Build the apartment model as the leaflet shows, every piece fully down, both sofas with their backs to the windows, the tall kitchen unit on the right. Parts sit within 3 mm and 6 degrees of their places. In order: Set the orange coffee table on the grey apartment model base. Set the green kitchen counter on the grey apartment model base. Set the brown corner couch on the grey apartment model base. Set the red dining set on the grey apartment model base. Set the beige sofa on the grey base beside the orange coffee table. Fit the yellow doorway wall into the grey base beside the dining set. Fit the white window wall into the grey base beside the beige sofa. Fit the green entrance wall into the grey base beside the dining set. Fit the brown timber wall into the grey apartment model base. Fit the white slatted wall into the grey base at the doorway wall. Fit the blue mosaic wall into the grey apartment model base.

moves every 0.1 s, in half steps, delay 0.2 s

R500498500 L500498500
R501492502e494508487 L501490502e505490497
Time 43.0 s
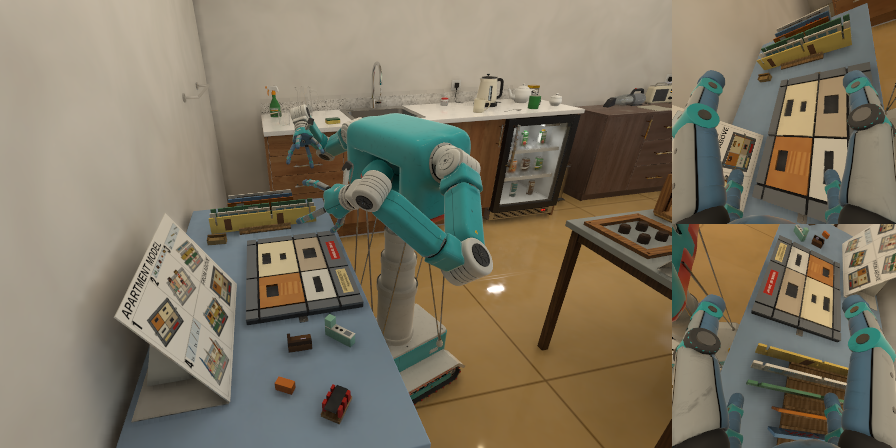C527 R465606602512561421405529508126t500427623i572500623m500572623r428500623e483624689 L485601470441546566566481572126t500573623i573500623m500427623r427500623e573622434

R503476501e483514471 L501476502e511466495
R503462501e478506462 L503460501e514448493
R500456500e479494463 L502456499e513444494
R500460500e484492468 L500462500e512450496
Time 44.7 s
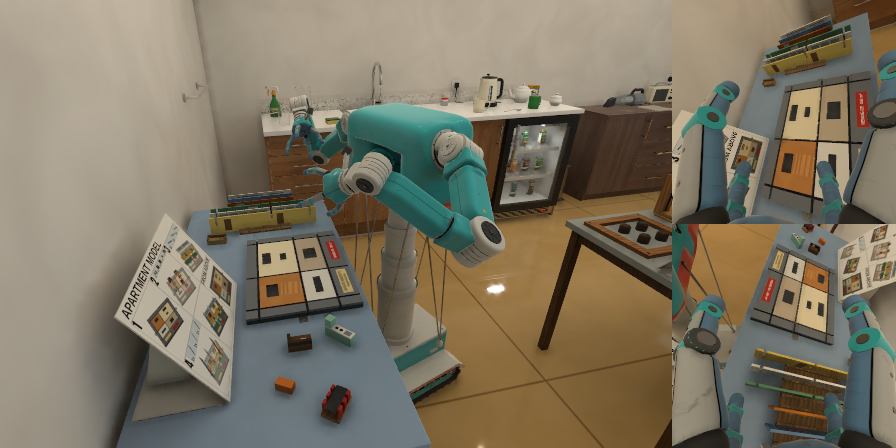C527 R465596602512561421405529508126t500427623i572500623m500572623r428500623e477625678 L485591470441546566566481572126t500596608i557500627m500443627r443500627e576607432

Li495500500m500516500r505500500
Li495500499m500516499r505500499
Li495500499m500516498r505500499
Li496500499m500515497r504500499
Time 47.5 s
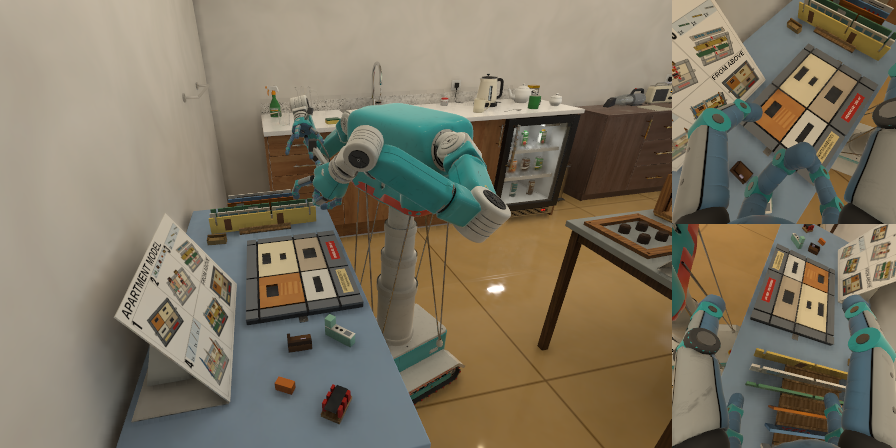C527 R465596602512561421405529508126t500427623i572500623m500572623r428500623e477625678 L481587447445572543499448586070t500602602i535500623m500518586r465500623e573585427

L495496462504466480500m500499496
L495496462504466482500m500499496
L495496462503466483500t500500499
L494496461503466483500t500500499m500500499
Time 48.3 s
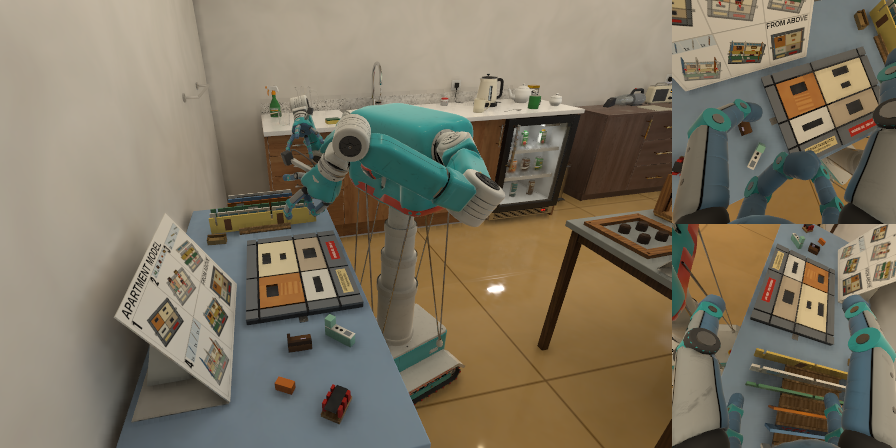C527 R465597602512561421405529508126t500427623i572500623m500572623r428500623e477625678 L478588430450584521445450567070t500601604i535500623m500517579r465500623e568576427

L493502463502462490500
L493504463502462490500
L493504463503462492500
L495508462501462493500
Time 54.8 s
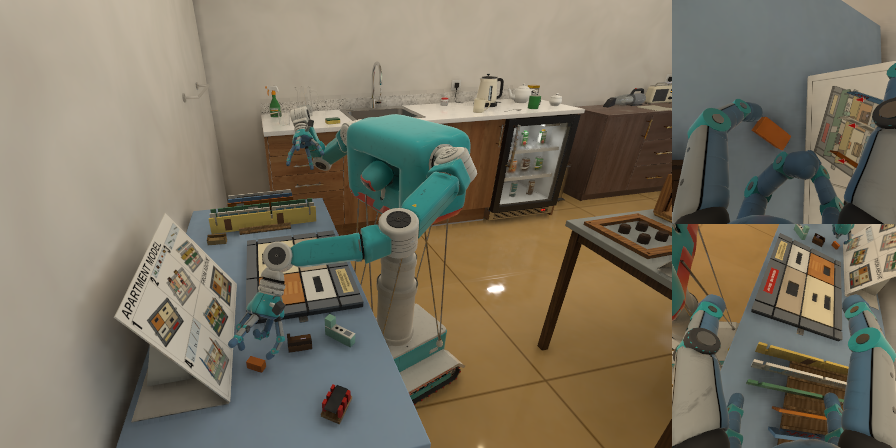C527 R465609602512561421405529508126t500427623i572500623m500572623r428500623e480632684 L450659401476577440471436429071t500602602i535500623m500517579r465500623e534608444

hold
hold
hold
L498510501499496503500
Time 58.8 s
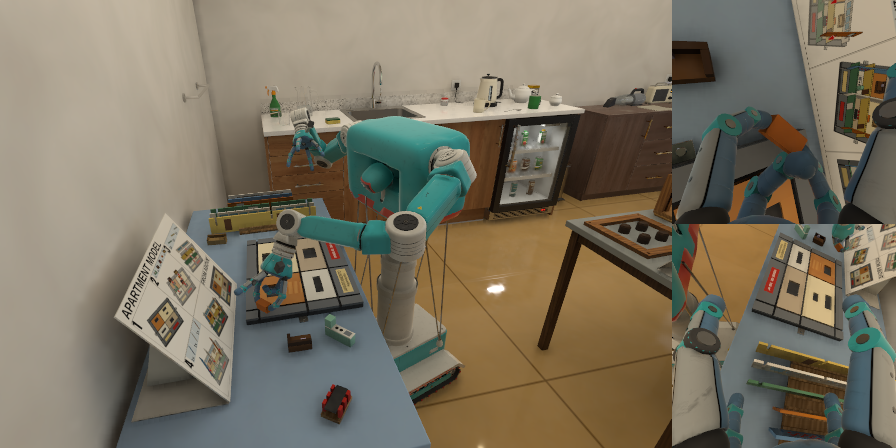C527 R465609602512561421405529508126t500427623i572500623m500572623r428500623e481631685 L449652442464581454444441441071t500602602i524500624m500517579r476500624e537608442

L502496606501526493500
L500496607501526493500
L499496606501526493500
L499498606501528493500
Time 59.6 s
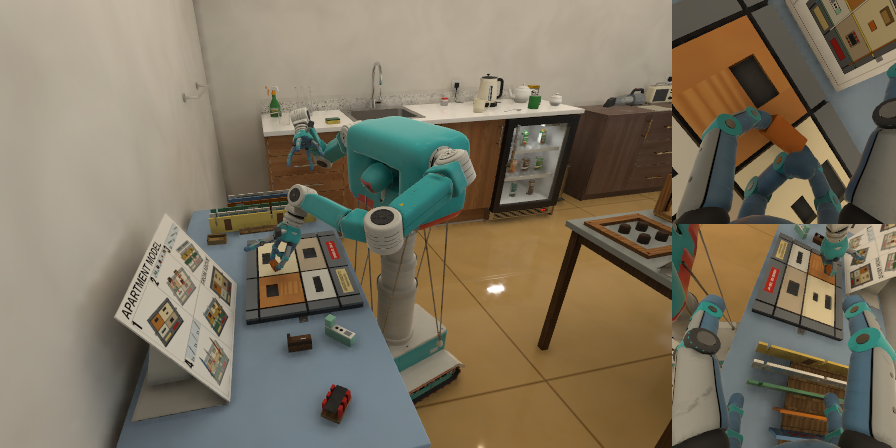C527 R465609602512561421405529508126t500427623i572500623m500572623r428500623e481631685 L449652488458586471420450468071t500602602i524500624m500517579r476500624e523609455

L501504591499522494500
L501512569500518496500
L500520540499512498500
L500516518
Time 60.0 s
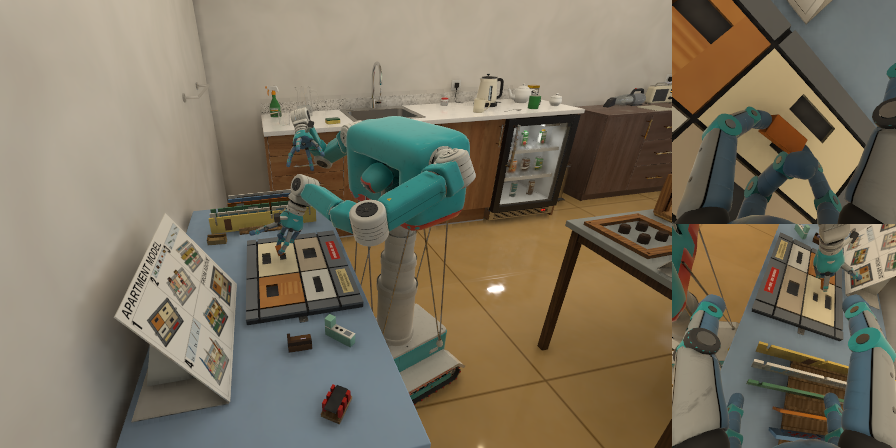C527 R465609602512561421405529508126t500427623i572500623m500572623r428500623e481631685 L449653509458588477413454483071t500602602i524500624m500517579r476500624e516610465

L501504506500502500500
hold
hold
L505506497501500502500
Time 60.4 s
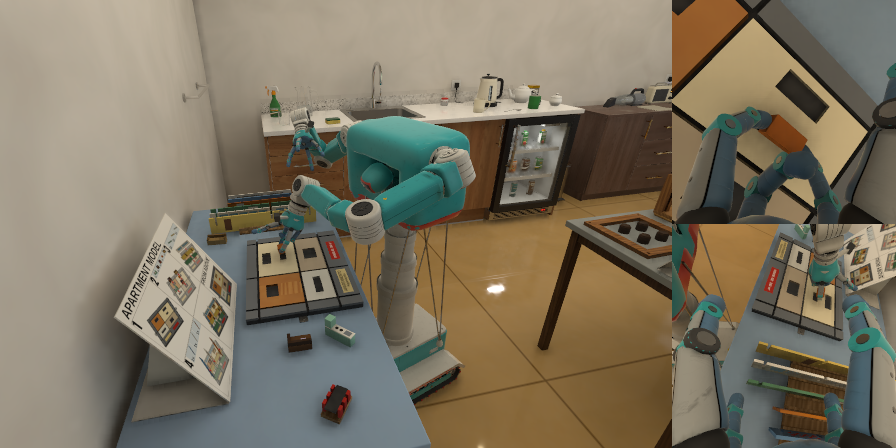C527 R465609602512561421405529508126t500427623i572500623m500572623r428500623e481631685 L449656513458588479412454487071t500602602i524500624m500517579r476500624e516611467

L508512498499500503500
L506512499499500503500
L502508499
L502508499
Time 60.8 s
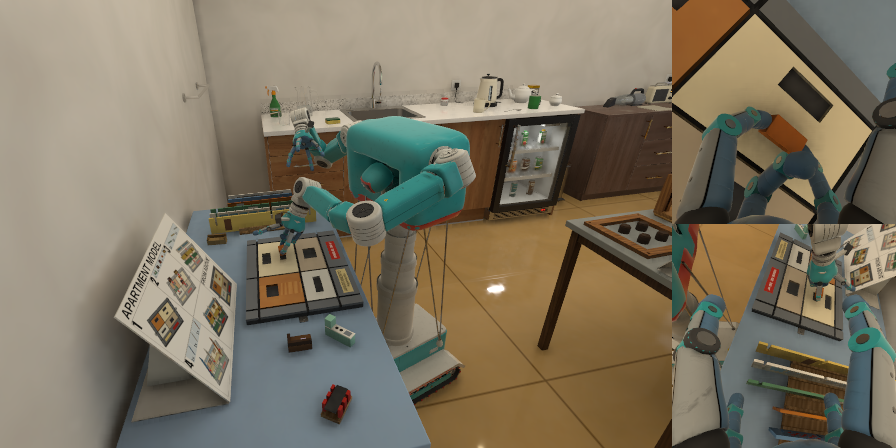C527 R465609602512561421405529508126t500427623i572500623m500572623r428500623e481631685 L450658513457588479412453487071t500602602i524500624m500517579r476500624e517612466

L502506499
hold
L501500502
L499500503
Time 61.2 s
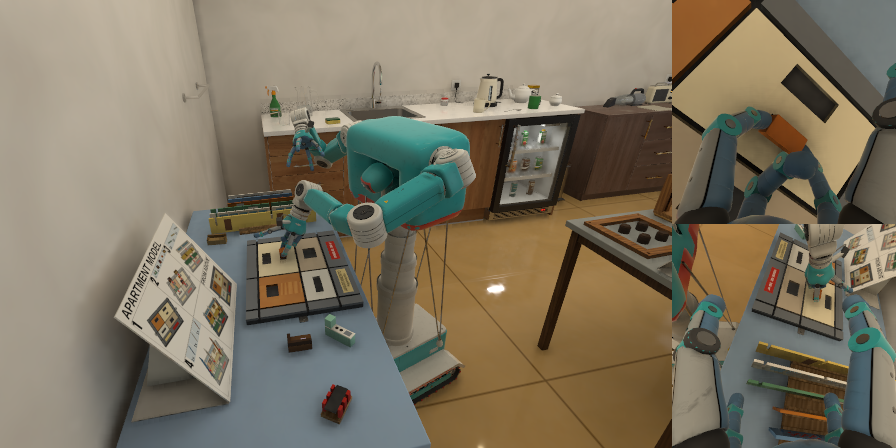C527 R465609602512561421405529508126t500427623i572500623m500572623r428500623e481631685 L450660513456587479413453487071t500602602i524500624m500517579r476500624e517613466

hold
L499498503500502504500
L499500503503502510500
L502502499506502517500
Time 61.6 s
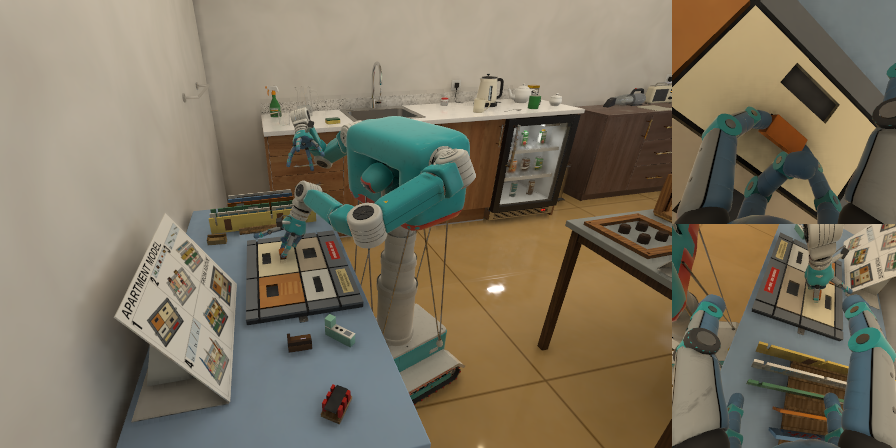C527 R465609602512561421405529508126t500427623i572500623m500572623r428500623e481631685 L450660513456587479413453487071t500602602i524500624m500517579r476500624e517613466

L505504497507502523500
L508506498508502525500
L508506498509500522500
L506504499506500517500
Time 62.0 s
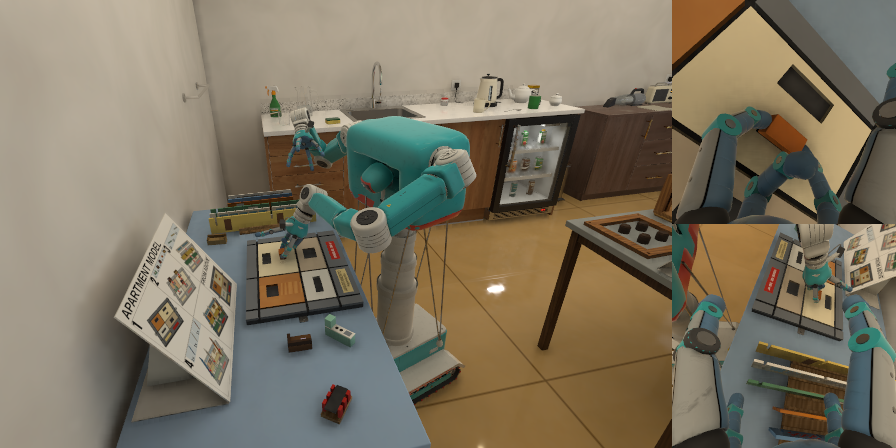C527 R465609602512561421405529508126t500427623i572500623m500572623r428500623e481631685 L450661513444581483420442486071t500602602i525500624m500517579r476500624e522617462

L504502498503500510500
hold
hold
L503498501500500500500i509500500r491500500
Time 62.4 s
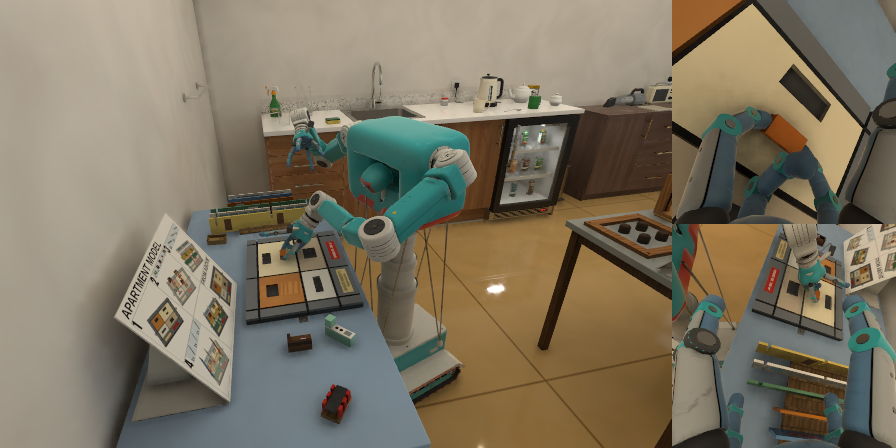C527 R465609602512560421405529508126t500427623i572500623m500572623r428500623e481631685 L451662513436575486426434484071t500602602i525500624m500517579r476500624e525620459

Li514500503r486500503
Li515500503r485500503
Li515500502r485500502
Li515500501r485500501
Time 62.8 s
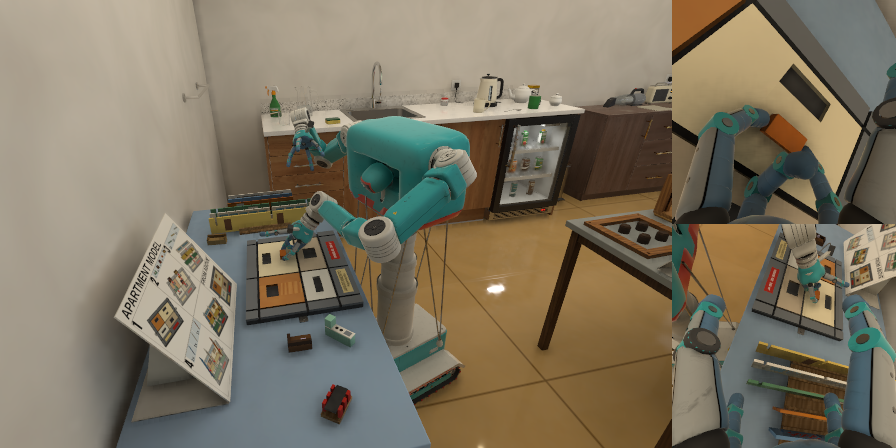C527 R465609602512561421405529508126t500427623i572500623m500572623r428500623e481631685 L451662513435575486427434484071t500602602i532500625m500517579r468500625e525620459

Li515500500r485500500
Li514500499r486500499
Li511500498r489500498
Li507500497r492500497
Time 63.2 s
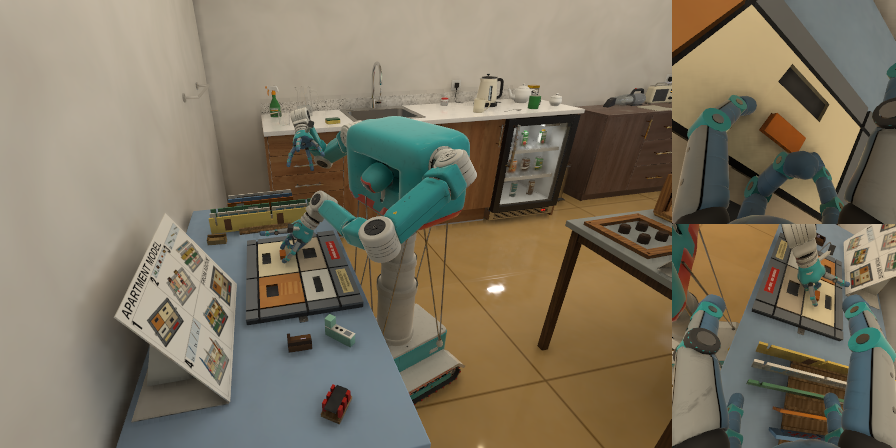C527 R465609602512561421405529508126t500427623i572500623m500572623r428500623e481631685 L451661513435575486427434484071t500602602i547500626m500517579r454500626e525620459

hold
Li501500499r499500499
L500498500
L500494500r501500500
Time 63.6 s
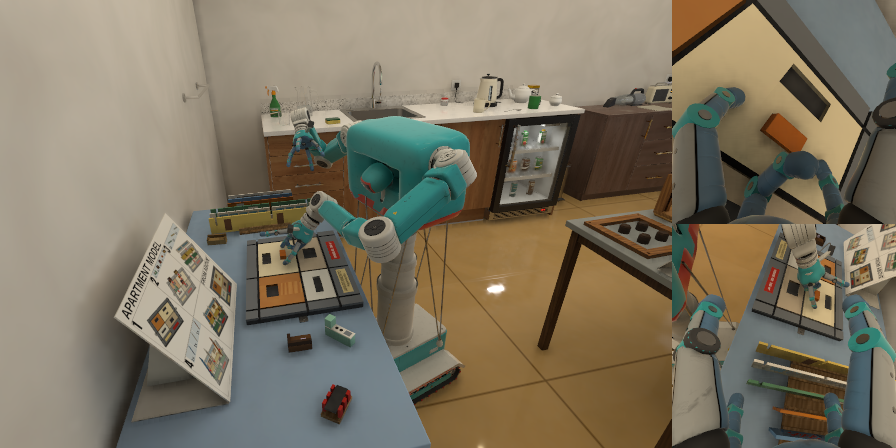C527 R465609602512561421405529508126t500427623i572500623m500572623r428500623e481631685 L451662513436575486426434484071t500602602i555500623m500517579r445500623e525620459

L500478500r502500500
L503458496500498500500r501500500
L511440481500494500500
L522434460500488500500r499500500
L535450436500482500500e524470454
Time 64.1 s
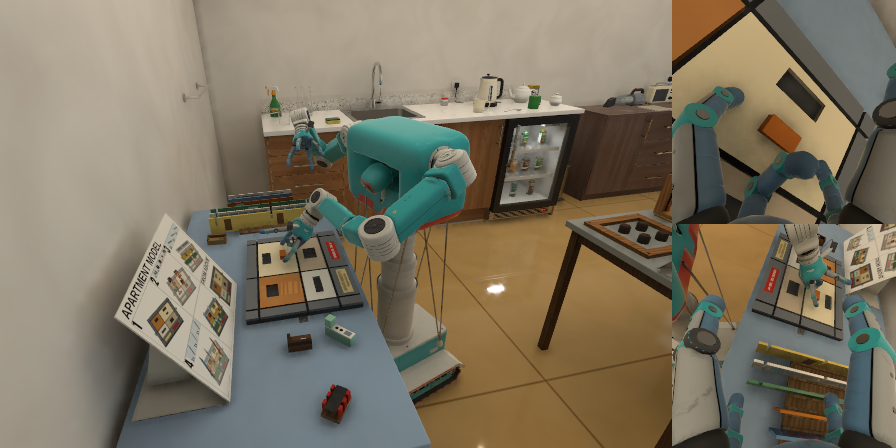C527 R465609602512560421405529508126t500427623i572500623m500572623r428500623e481631685 L451656512436575486427434483071t500602602i555500624m500517579r446500623e524616457

L544470418500480500500
L550484408499478498500
L552494407499478498500
L550498408500478500500
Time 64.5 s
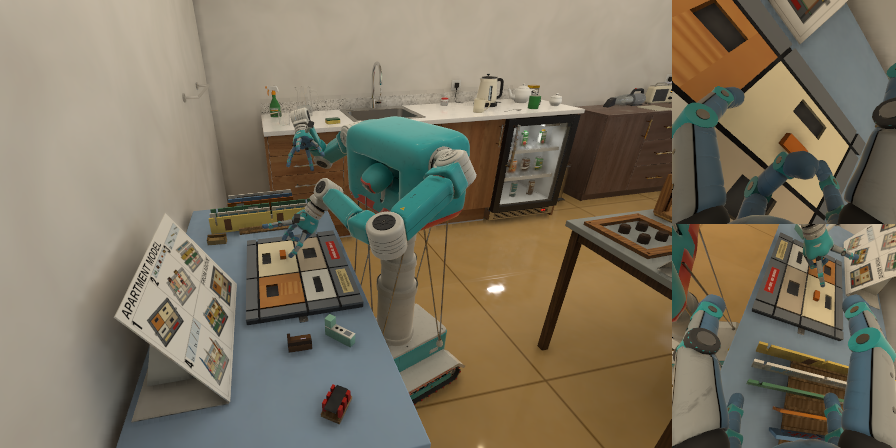C527 R465609602512560421405529508126t500427623i572500623m500572623r428500623e480631685 L459647497438575478429434473071t500602602i555500624m500517579r446500623e533612446

L550498408500478500500
L552498407499478498500
L552498407499478498500
L551498405500478500500e577476461
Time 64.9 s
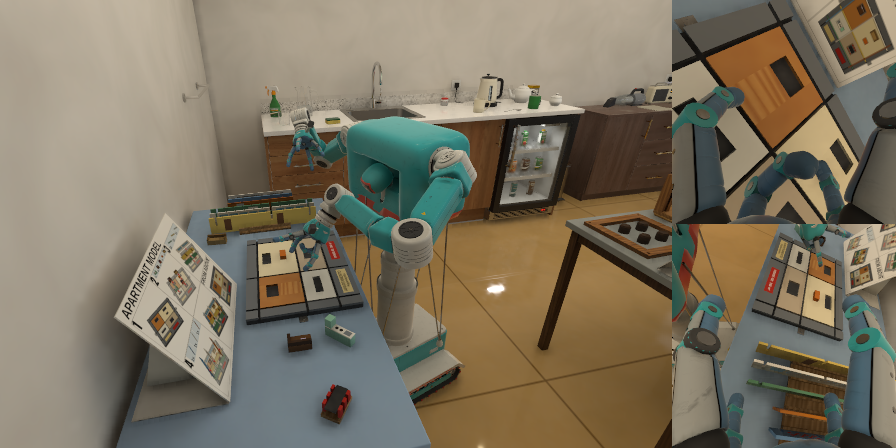C527 R465609602512560421405529508126t500427623i572500623m500572623r428500623e480631685 L470647476443576468434435462071t500602602i555500624m500517579r446500623e548611436

L550498408500478500500
L550498408500478500500
L550498408500478500500
L549496406500478500500
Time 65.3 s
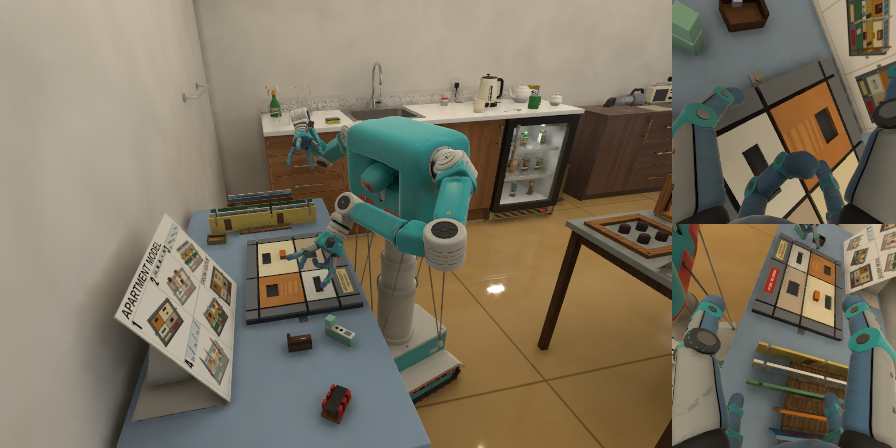C527 R465609602512560421405529508126t500427623i572500623m500572623r428500623e481631685 L481647455449576459441435452071t500602602i555500624m500517579r446500623e565606429

L550498408499478498500
L548500413499480498500
L543502420502482499500
L530512440500486500500e537484497
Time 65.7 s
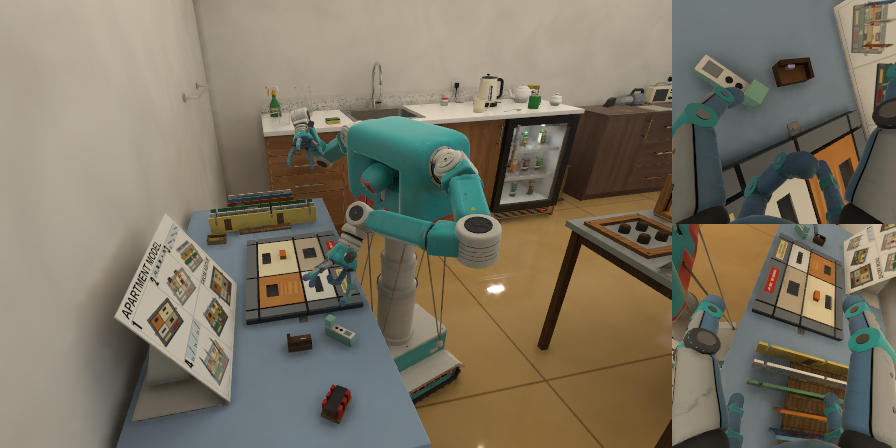C527 R465609602512560421405529508126t500427623i572500623m500572623r428500623e481631685 L492647435457576451449435443071t500602602i555500624m500517579r446500623e580601426

L519520466500490500500
L510516484
hold
hold
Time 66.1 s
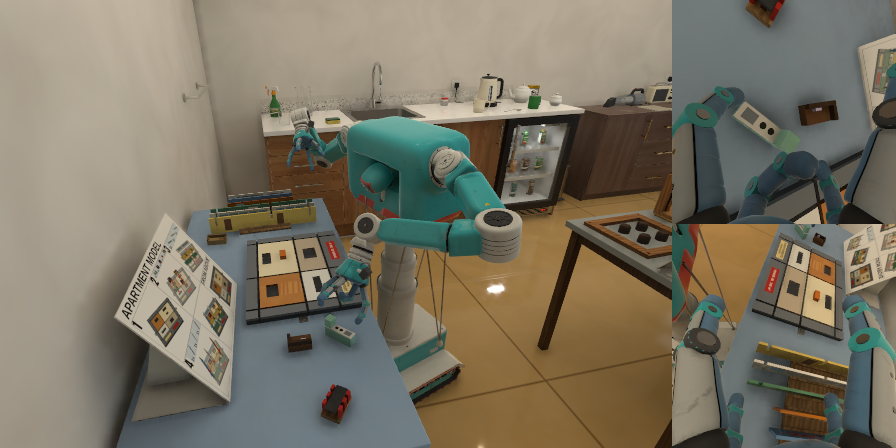C527 R465609602512561421405529508126t500427623i572500623m500572623r428500623e481631685 L498651424462577448455436438071t500602602i555500624m500517579r446500623e585600425

hold
hold
hold
L498520501498498501500
L498542501
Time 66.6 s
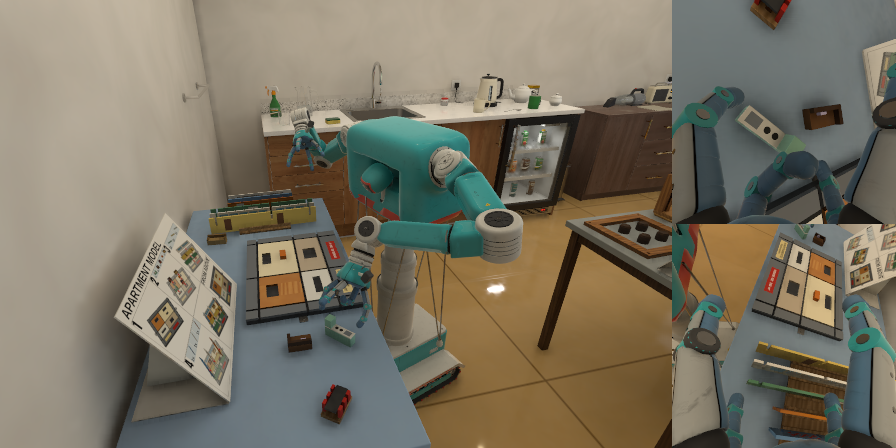C527 R465609602512561421405529508126t500427623i572500623m500572623r428500623e481631685 L498651423462577448455436438071t500602602i555500624m500517579r446500623e585600425

L500552500
L502548499
L501534502
L500520500
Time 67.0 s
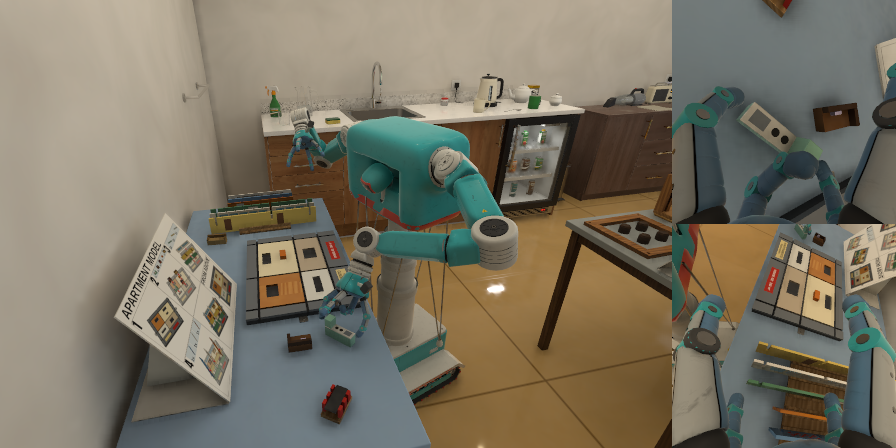C527 R465609602512561421405529508126t500427623i572500623m500572623r428500623e481631685 L498661423463576447455435438071t500602602i555500624m500517579r446500623e584606426

hold
hold
L501498502
hold
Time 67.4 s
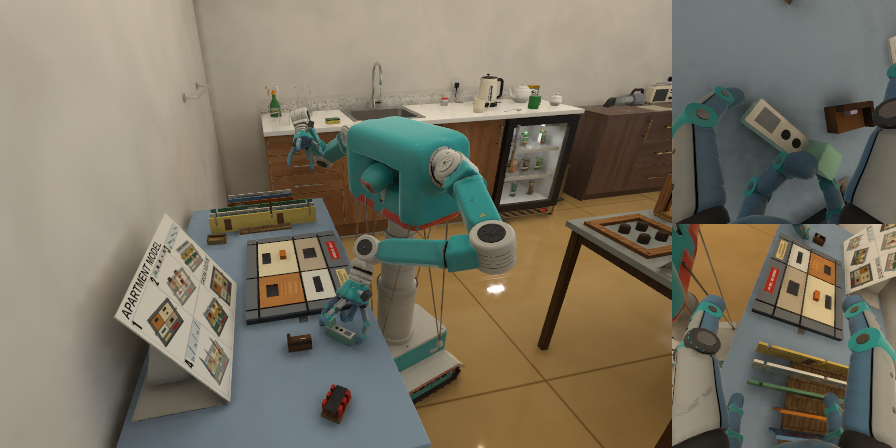C527 R465609602512561421405529508126t500427623i572500623m500572623r428500623e481631685 L498664423462576447456435438071t500602602i555500624m500517579r446500623e584608427

Li492500500r510500500
Li488500500r513500500
Li488500500
hold
Li495500500r504500500
Li492500499r506500499
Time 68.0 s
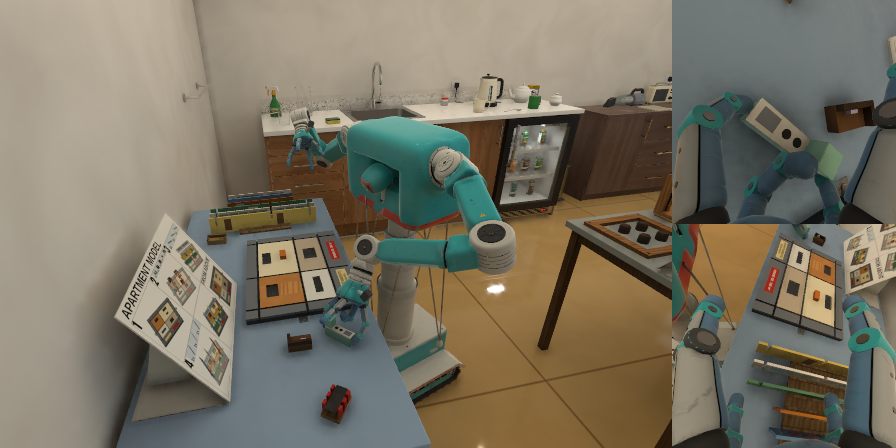C527 R465609602512561421405529508126t500427623i572500623m500572623r428500623e481631685 L498664423462576447456435438071t500602602i544500624m500517579r456500623e584608427

Li490500499r508500499
Li490500498r510500498
Li489500498r511500498
Li488500498r513500498
Li486500498r514500498
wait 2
L501482502
L500468504502504499500
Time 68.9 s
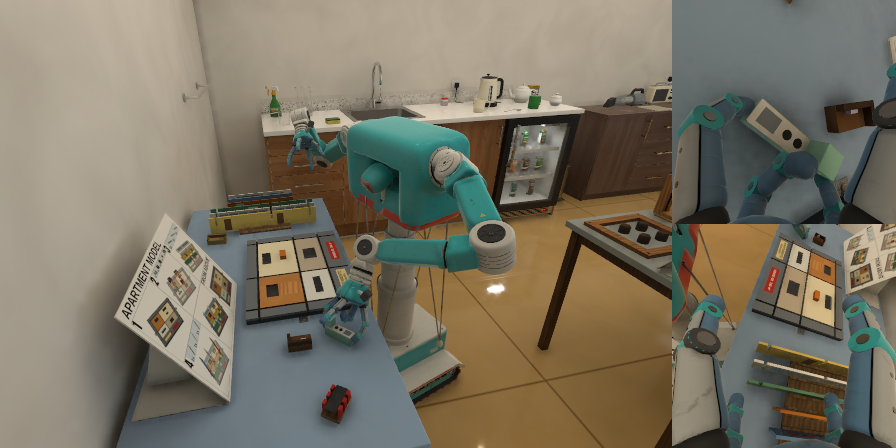C527 R465609602512561421405529508126t500427623i572500623m500572623r428500623e481631685 L498664423462576447456435438071t500602602i543500623m500517579r457500623e584608427

L496454515502510499500
L490448530503516496500
L483454551504524494500e482472496
L477466570504530491500
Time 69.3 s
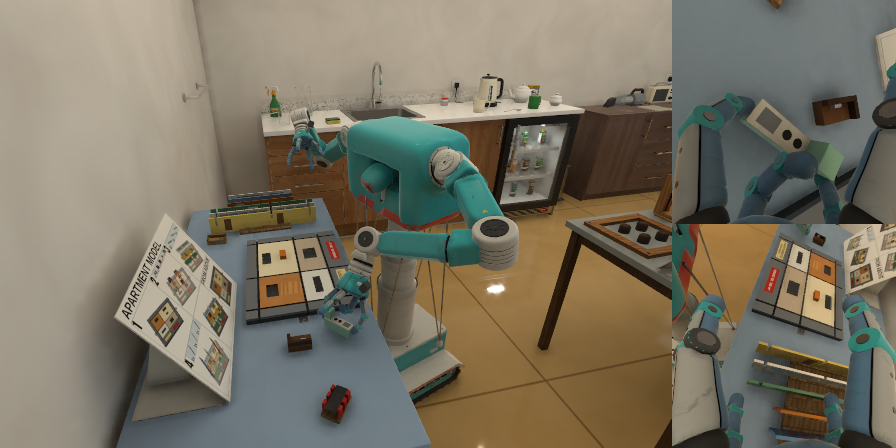C527 R465609602512561421405529508126t500427623i572500623m500572623r428500623e481631685 L496656427460577451451437440071t500602602i543500623m500517579r457500623e584603426

L473480581506532490500
L472490583506532490500
L473496581504532489500
L473496581504534489500
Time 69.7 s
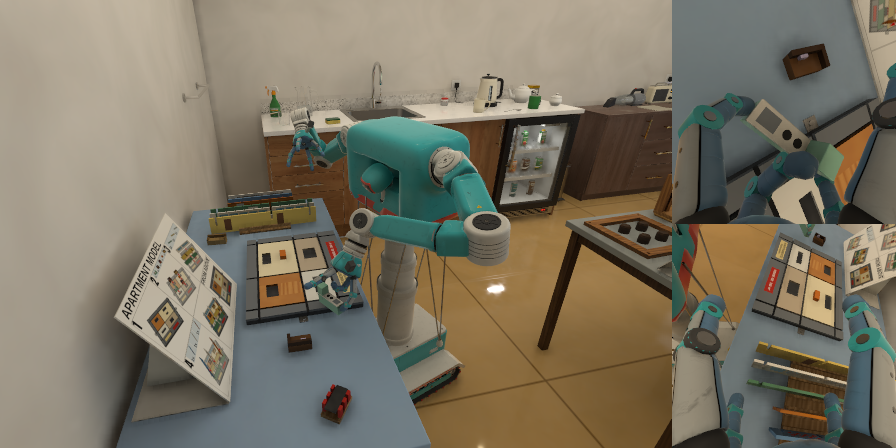C527 R465609602512561421405529508126t500427623i572500623m500572623r428500623e480631685 L491652443456582464434443452071t500602602i543500623m500517579r457500623e577602426

L473496581504534489500
L473498581502532490500e443502511
L473498576502530490500e441506516
L475502571502528490500e445508516
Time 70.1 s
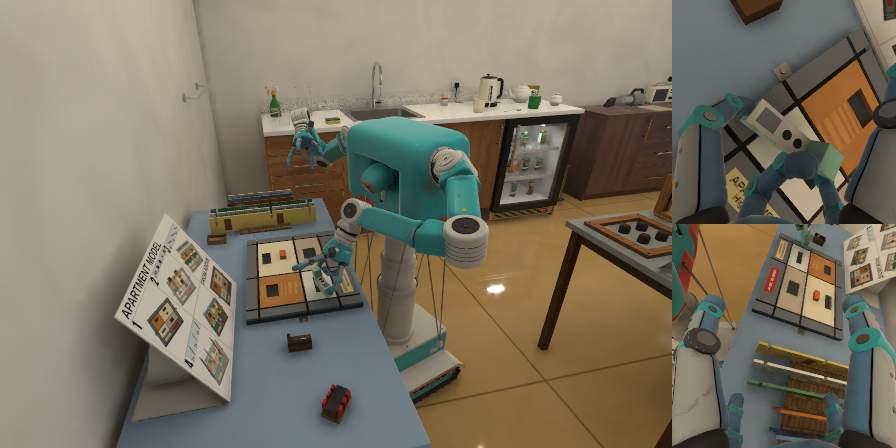C527 R465609602512561421405529508126t500427623i572500623m500572623r428500623e480631685 L485652461455586476420449469071t500602602i543500623m500517579r457500623e565604428

L484512553501522493500
L491520531500516496500
L496512513
L500504504
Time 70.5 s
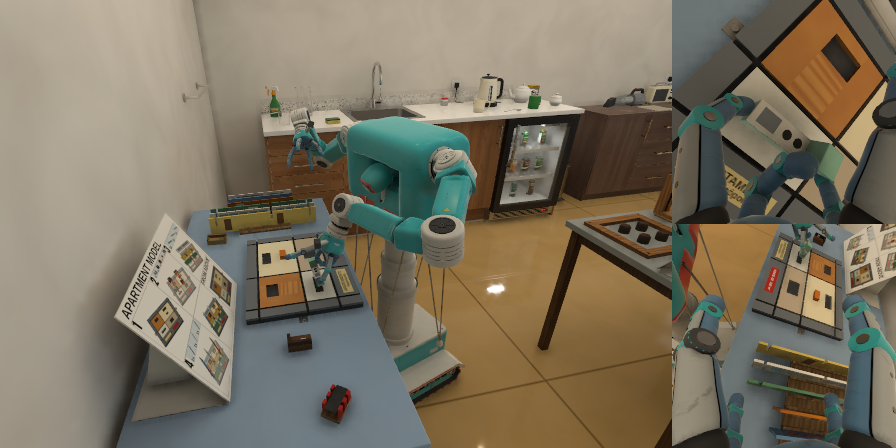C527 R465609602512561421405529508126t500427623i572500623m500572623r428500623e481631685 L481655473457589484413454483071t500602602i543500623m500517579r457500623e556606431

hold
L501498502
hold
L502506499
L505512497499502503500
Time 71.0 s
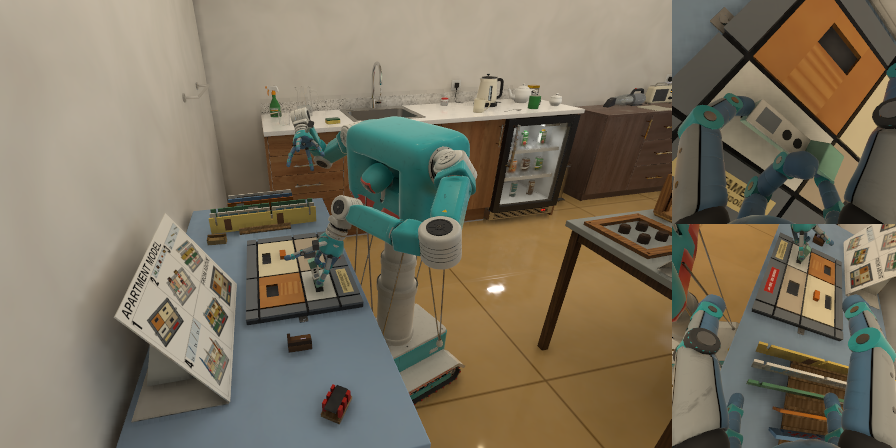C527 R465609602512561421405529508126t500427623i572500623m500572623r428500623e480631685 L481656473457589485413454484071t500602602i543500623m500517579r457500623e556607431

L505512497
L504508498
L500504500
L499500503
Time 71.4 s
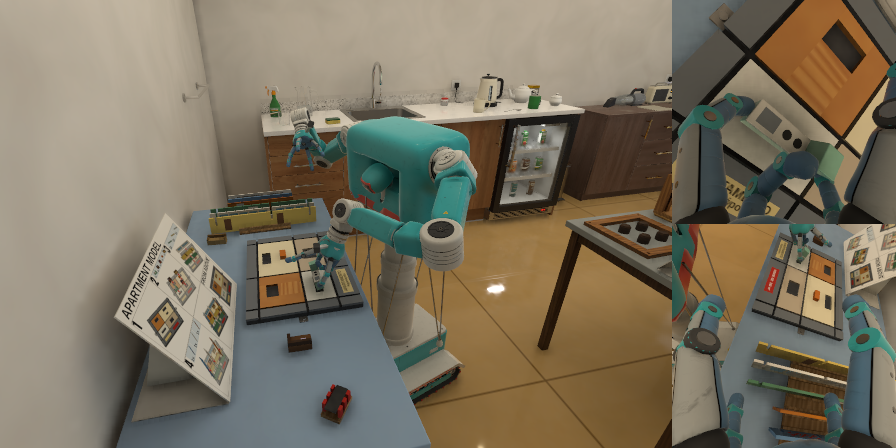C527 R465609602512561421405529508126t500427623i572500623m500572623r428500623e481631685 L481658473455588485413453485071t500602602i543500623m500517579r457500623e557608431

L499498503
L497498504
L497498504500500504500
L501500502500500509500
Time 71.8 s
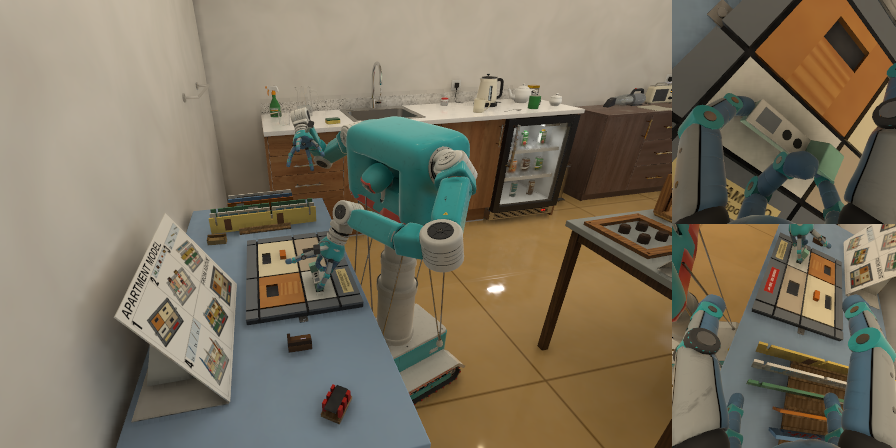C527 R465609602512561421405529508126t500427623i572500623m500572623r428500623e481631685 L481659473455588485413453485071t500602602i543500623m500517579r457500623e557609431

L504502500502500517500
L507504501502502521500
L509506500503502523500
L507506501502500521500
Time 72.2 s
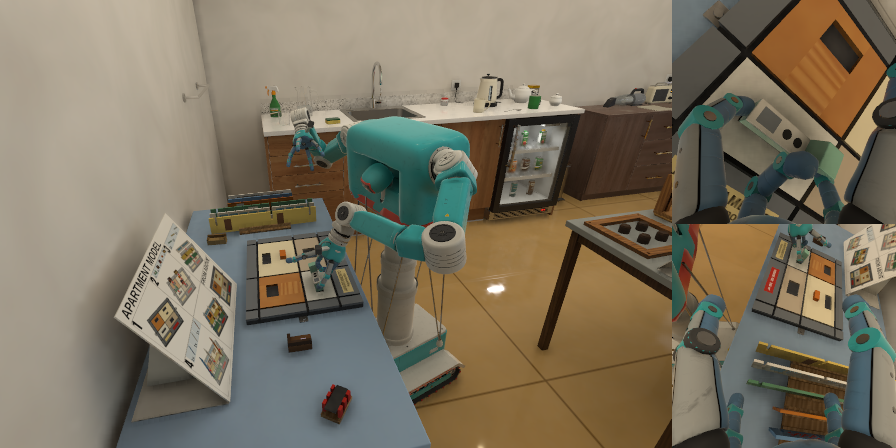C527 R465609602512561421405529508126t500427623i572500623m500572623r428500623e481631685 L481659473448584485417446484071t500602602i543500623m500517579r457500623e562611431

L504504500501500515500
L504504500501500511500
hold
hold
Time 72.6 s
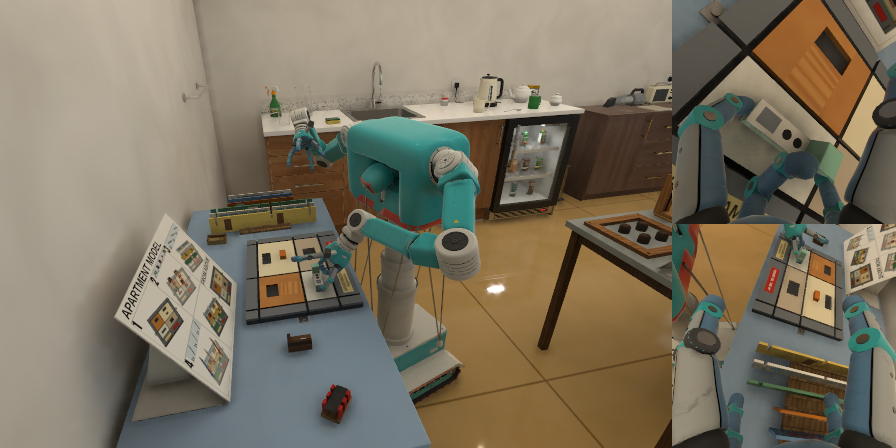C527 R465609602512561421405529508126t500427623i572500623m500572623r428500623e481631685 L482661473437576486425435484071t500602602i543500623m500517579r457500623e568615430

hold
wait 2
Li511500500r487500500
Li515500499r485500499
L500498500i515500499r485500499
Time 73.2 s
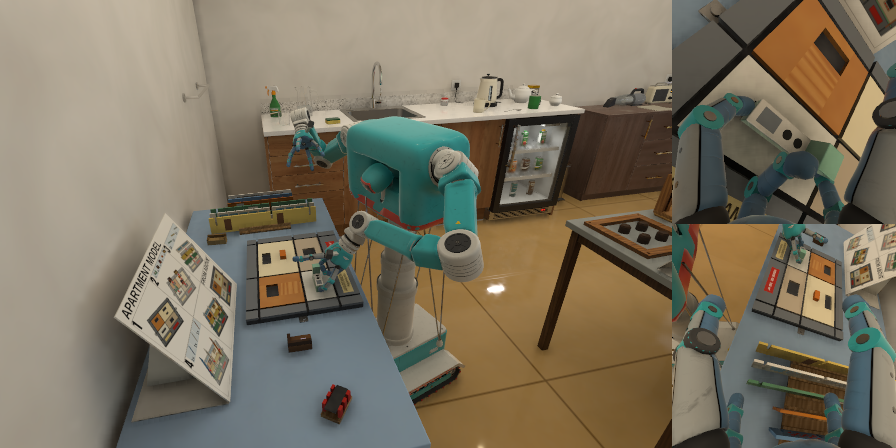C527 R465609602512561421405529508126t500427623i572500623m500572623r428500623e481631685 L482661473436575486426434484071t500602602i544500623m500517579r457500623e568615430

Li507500499r494500499
Li498500500r502500500
Li495500501r505500501
Li495500501
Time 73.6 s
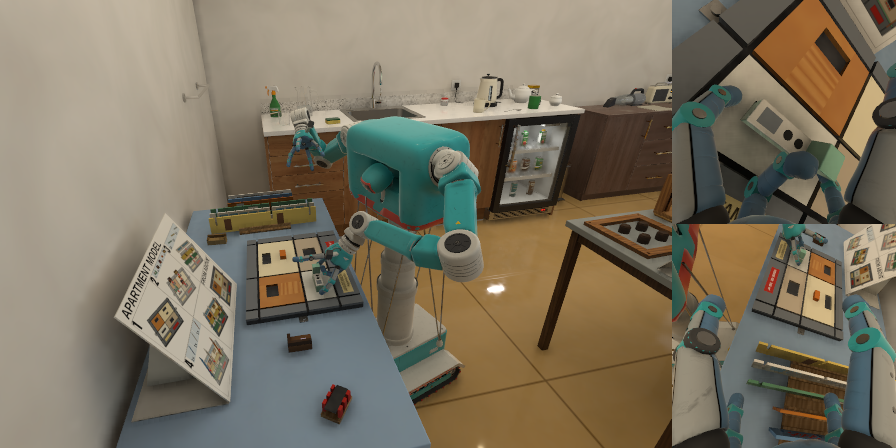C527 R465609602512561421405529508126t500427623i572500623m500572623r428500623e481631685 L482661473436576486426434484071t500602602i557500623m500517579r443500622e568615430

Lr503500500
Li498500500r502500500
hold
hold
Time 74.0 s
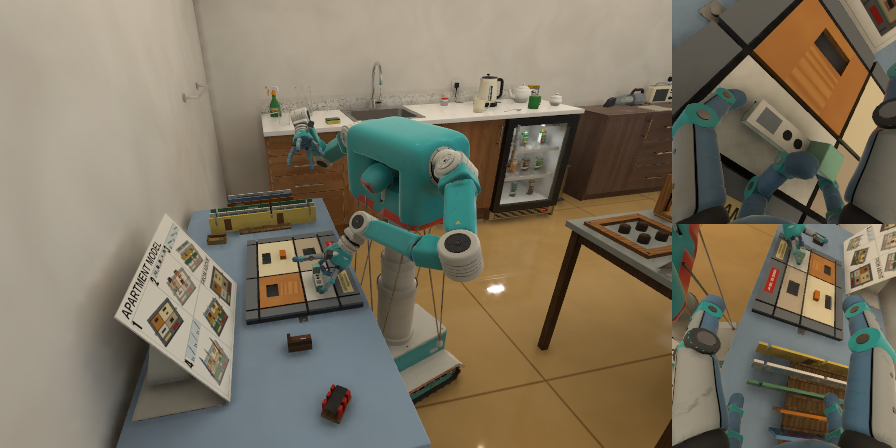C527 R465609602512561421405529508126t500427623i572500623m500572623r428500623e481631685 L482661473436576486426434484071t500602602i551500623m500517579r448500623e568615430

L500478500
L502458499500498500500
L500442491500492500500
L498440483500482500500e482466496
L495456471499472498500
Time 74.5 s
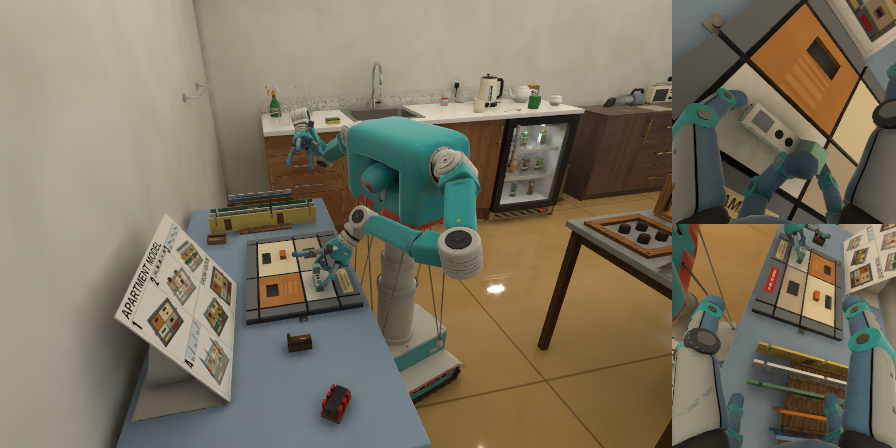C527 R465609602512561421405529508126t500427623i572500623m500572623r428500623e481631685 L482654472436575485427434482071t500602602i551500623m500517579r449500623e567611429

L492478462499466498500
L491490455500464500500
L492496453500462500500
L492498453500462500500
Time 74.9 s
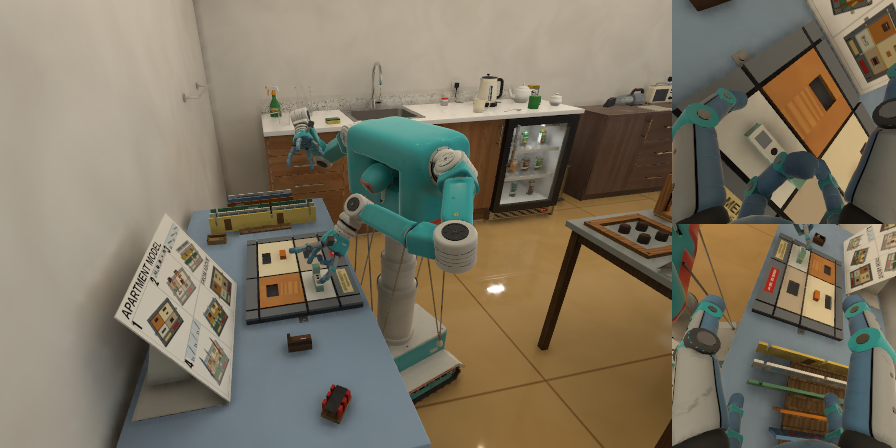C527 R465609602512561421405529508126t500427623i572500623m500572623r428500623e481631685 L480648464442576471432435465071t500602602i551500623m500517579r449500623e563609429

L491498455498462501500
L491496455498462501500
L490496454500464500500
L492498453499464498500
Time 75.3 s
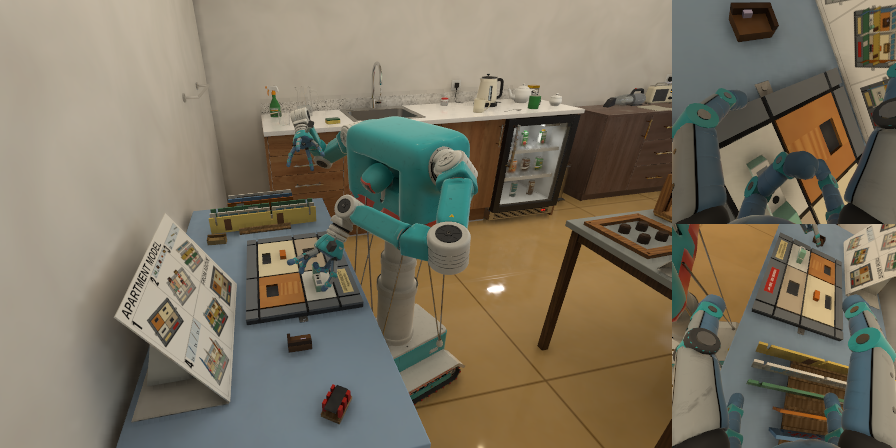C527 R465609602512561421405529508126t500427623i572500623m500572623r428500623e481631685 L479648454452576455445435448071t500602602i551500623m500517579r449500623e559610431

L493498454499462498500e477496507
L491498455500462500500e473480505
L490496454500462500500e475476504
L490498454500464500500e473472505
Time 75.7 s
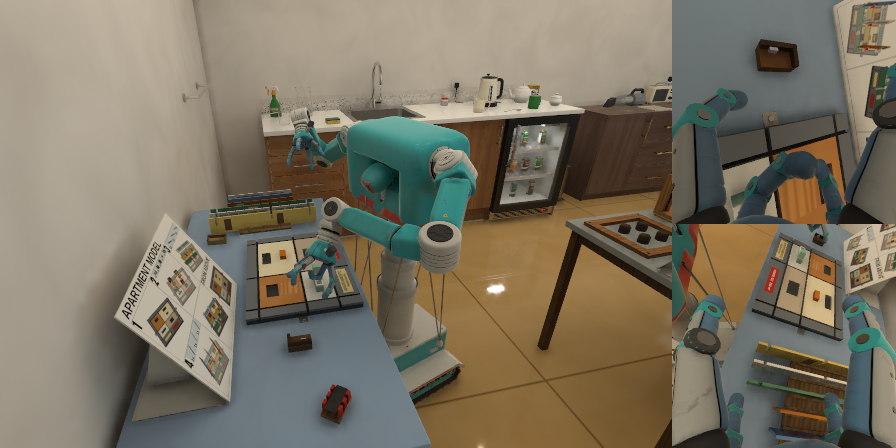C527 R465609602512561421405529508126t500427623i572500623m500572623r428500623e481631685 L477648443467576444461435434071t500602602i551500623m500517579r449500623e554609432

L492496453500464500500e473472505
L493496454500464500500e472478507
L490498454500462500500e471482510
L490500454500462500500e469490513
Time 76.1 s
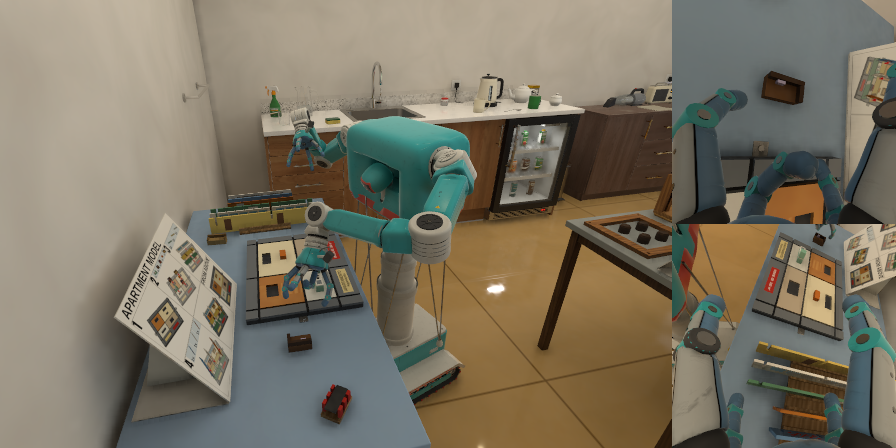C527 R465609602512561421405529508126t500427623i572500623m500572623r428500623e481631685 L475648433484577438480436426071t500602602i551500623m500517579r449500623e549603434

L492504453500464500500e471492514
L492512453500464500500e466488517
L492522457500464500500
L494532470500470500500
